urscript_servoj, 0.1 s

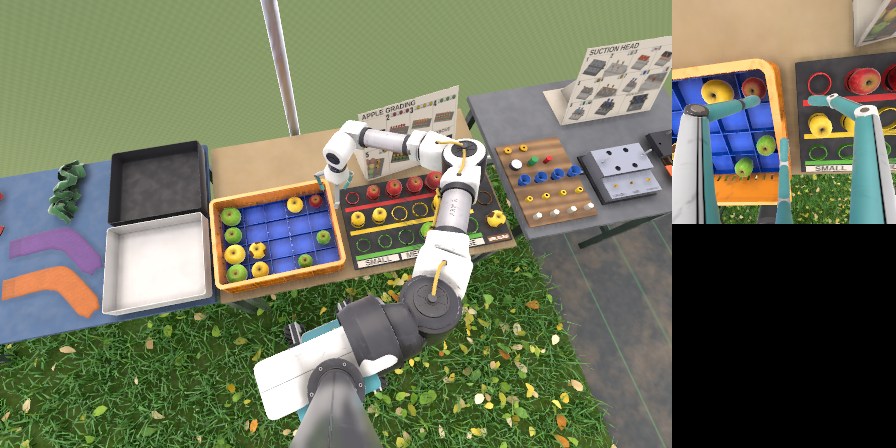R joints 77 49 -102 84 -96 65 -6, 540 -236 142, 3 5 -100, -74 -68 -5, 83, tips 0 -48 199, 41 24 199, -42 24 199. Torso joints 494. Base. Camera 29 -32 1253, 33 -14 -93, -39 -92 0
servoj([1.3412, 0.8493, -1.7763, 1.4578, -1.6683, 1.1297, -0.1044])
rq_move(133)
set_thumb([0.000, -0.048, 0.199])
set_index([0.041, 0.024, 0.199])
set_middle([-0.042, 0.024, 0.199])
set_torso([0.494])
set_base([0.000, 0.000, 0.0000])

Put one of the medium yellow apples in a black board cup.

servoj([1.3441, 0.7246, -1.7636, 1.4148, -1.6862, 1.1220, -0.0833])
rq_move(134)
set_index([0.042, 0.024, 0.199])
set_middle([-0.042, 0.025, 0.199])
set_base([0.000, 0.000, -0.0001])
